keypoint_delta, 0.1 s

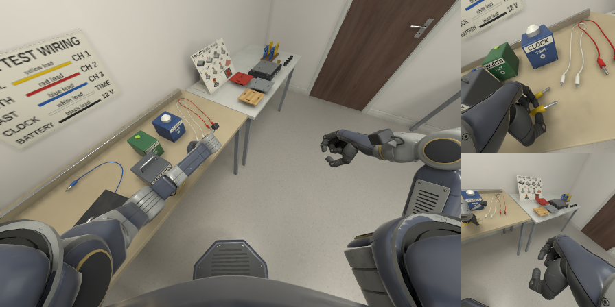R 291 395 272, -34 94 0, -2 0 100, 9, tips 18 30 106, 18 64 108, 6 43 74, -10 40 66, -22 39 60. L -164 666 485, 8 97 23, 93 1 -35, 2, tips 18 -34 106, 19 -58 108, 6 -45 63, -10 -42 57, -22 -42 52. Base. Camera 701, 0 81 58, 100 0 0

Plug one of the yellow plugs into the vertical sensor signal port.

R500500500500500495500500504t500499500i500500500m500500500l500500500 L500495500496499503505499500t500495497i500507496m500500501r500499500l501501501 B500500500
